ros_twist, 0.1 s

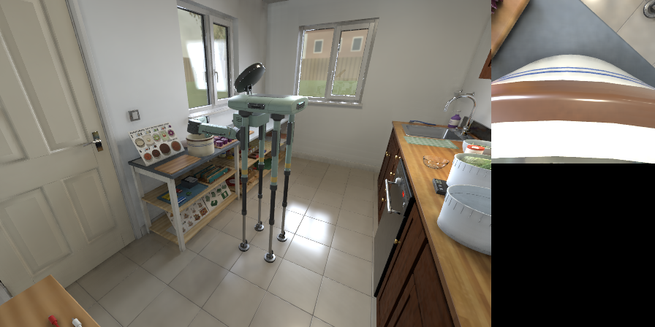R 607 -54 841, -7 -6 -100, -64 77 0, 52. Base. Camera -627 1330 1467, 47 -78 -41, -86 -52 -1

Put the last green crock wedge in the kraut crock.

twist: {linear: {x: -0.001, y: 0.000, z: -0.003}, angular: {x: 0.00, y: 0.00, z: 0.00}}
gripper: {position: 0.062}
cmd_vel: {linear: {x: 0.000, y: 0.000}, angular: {z: 0.00}}
